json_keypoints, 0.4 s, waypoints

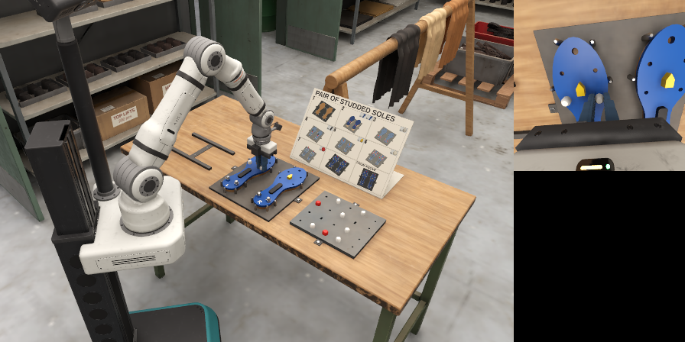R 480 288 32, 1 1 -100, 64 -77 0, 15. Base. Camera 228 -1059 1022, 14 79 -59, 99 -17 0
{"arm": {"points": [478.4, 286.7, 151.7, 468.3, 301.4, 31.7, 490.8, 274.3, 31.7]}, "base": [0.0, 0.0, 0.000]}

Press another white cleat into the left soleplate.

{"arm": {"points": [477.8, 287.2, 151.0, 462.6, 306.6, 30.9, 494.6, 268.0, 31.1]}, "base": [0.1, 0.0, 0.000]}
